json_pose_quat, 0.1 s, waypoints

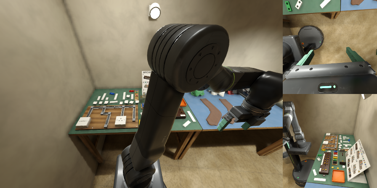R 138 -442 318, 0 0 -100, 0 -100 0, 110. Base. Camera -83 -7 704, 79 -6 -61, -7 -100 0
{"arm": {"position": [0.138, -0.442, 0.318], "rotation": [0.001, -1.000, 0.000, 0.000], "gripper": 0.110}, "base": [0.000, 0.000, 0.000]}

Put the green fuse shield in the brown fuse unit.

{"base": [0.076, 0.047, -0.036]}
